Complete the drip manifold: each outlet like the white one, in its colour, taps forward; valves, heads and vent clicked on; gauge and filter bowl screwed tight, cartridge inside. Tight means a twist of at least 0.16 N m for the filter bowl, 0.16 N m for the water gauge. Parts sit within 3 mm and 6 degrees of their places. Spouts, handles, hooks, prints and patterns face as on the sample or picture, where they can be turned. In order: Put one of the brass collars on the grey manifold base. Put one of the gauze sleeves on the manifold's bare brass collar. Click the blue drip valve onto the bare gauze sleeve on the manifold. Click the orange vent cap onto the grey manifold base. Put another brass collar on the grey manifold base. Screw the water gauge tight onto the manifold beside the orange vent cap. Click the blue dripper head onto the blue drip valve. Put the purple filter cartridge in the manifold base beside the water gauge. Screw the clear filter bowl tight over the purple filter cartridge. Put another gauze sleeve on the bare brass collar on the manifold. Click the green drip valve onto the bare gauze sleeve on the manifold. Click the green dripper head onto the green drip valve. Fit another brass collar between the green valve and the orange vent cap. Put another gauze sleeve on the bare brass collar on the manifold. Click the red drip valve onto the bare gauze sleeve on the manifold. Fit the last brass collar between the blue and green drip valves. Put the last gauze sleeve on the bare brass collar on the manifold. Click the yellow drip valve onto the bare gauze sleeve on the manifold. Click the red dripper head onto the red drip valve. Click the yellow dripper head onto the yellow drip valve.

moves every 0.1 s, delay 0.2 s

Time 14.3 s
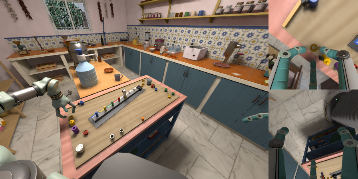C537 R619580287500600500405500532142t500418647i571541647m429541647e642543224 L380630358500600500593500536045t500531647i527485646m473485646e366558290 E519536

L501515496
L500518499
L500518500
L501515499
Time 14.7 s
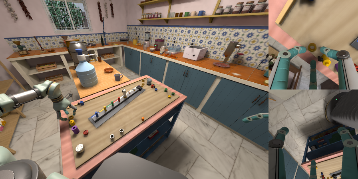C537 R619580287500600500405500532142t500418647i571541647m429541647e642543224 L381635356500600500593500536045t500531647i527485646m473485646e366559289 E519536

L501512499
L501510498
L500507499
hold
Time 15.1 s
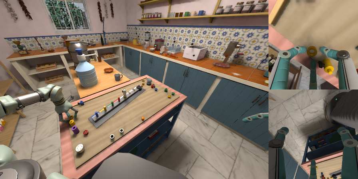C537 R619580287500600500405500532142t500418647i571541647m429541647e642543224 L381640356500600500593500536045t500531647i527485646m473485646e366560291 E519536

hold
Li500500501m500500501
Lt500501500
hold
L500501499t500496500i497502500m503502500
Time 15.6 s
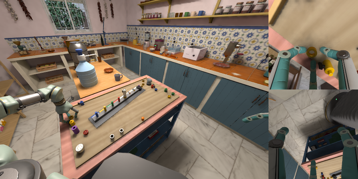C537 R619580288500600500405500532142t500418647i571541647m429541647e642543225 L381640357500600500593500536045t500531646i526485646m473485646e366560291 E519536

L500500499i496502500m504502500
Lt500495500
L500499499500500500500t500495500i496502500m504502500
Lt500495500i496502500m504502500
Lt500495500i496503500
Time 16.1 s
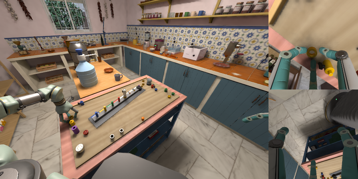C537 R619580288500600500405500532142t500418647i571541647m429541647e642543225 L381640357500600500593500536038t500526646i524486646m476486646e366560291 E519536

Lt500495500m504502500
Lt500495500i496503500m504502500
Lt500501500i501500500
Lm504502500
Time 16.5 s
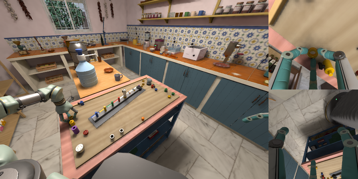C537 R619580287500600500405500532142t500418647i571541647m429541647e642543224 L381640356500600500593500536030t500521647i521487647m480488646e366560291 E519536

Lm504502500
Lm504502500
Lm504503500
Lm504503500
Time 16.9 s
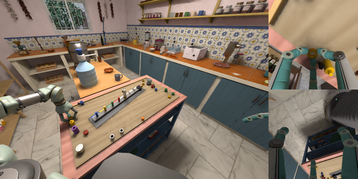C537 R619580287500600500405500532142t500418647i571541647m429541647e642543224 L381640356500600500593500536028t500522647i522488646m484491646e366560291 E519536

Lt500499500i498501500m501501500
Lt500495498i494503498m505503497
Lt500492497i490506496m508505495
L500496499t500492496i489506495m510505494
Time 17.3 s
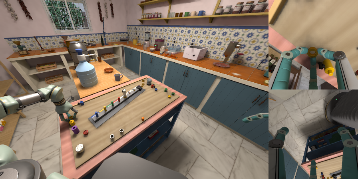C537 R619580288500600500405500532142t500418647i571541647m429541647e642543225 L381640356500600500593500536025t500522646i521488647m486492646e366560291 E519536

L501490499t500493497m509504495
L502481499
L509472499
L518463499
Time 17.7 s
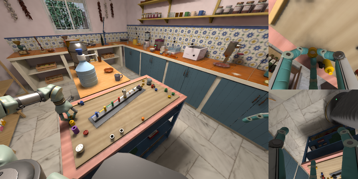C537 R619580287500600500405500532142t500418647i571541647m429541647e642543224 L381638356500600500593500536022t500520645i521488646m487493645e366559290 E519536

L531460498
L542461498
L550467498
L554471498
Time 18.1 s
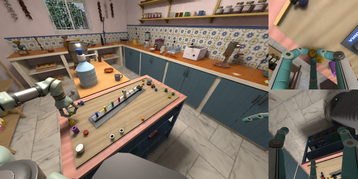C537 R619580287500600500405500532142t500418647i571541647m429541647e642543224 L390625356500600500593500536022t500520645i520488646m487493645e366558290 E519536

L556475498
Re500500501 L557477498e515496527
L557478497e518495530
L557478497e522494532
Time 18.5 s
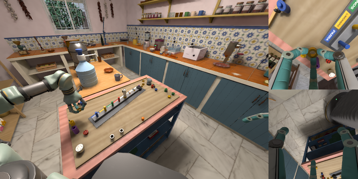C537 R619580287500600500405500532142t500418647i571541647m429541647e642543224 L410616356500600500593500536022t500520645i520488646m487493645e370557297 E519536

L553482497e523497532
L547487498e521497528
L533497496
L517508493
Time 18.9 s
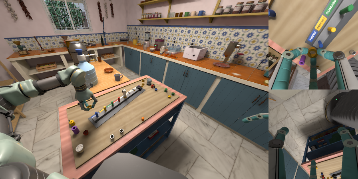C537 R619580287500600500405500532142t500418647i571541647m429541647e642543224 L429610355500600500593500536022t500520645i520488646m487493645e377556308 E519536

L505513491m509503496
hold
L499503497
hold
